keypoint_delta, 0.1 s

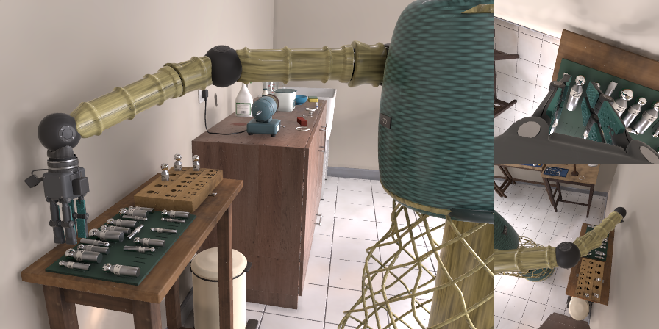R -404 436 832, 3 99 -13, 22 12 97, 30. Camera 510, 0 31 95, 100 0 0

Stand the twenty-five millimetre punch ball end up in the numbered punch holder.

R500506502499501500499501500
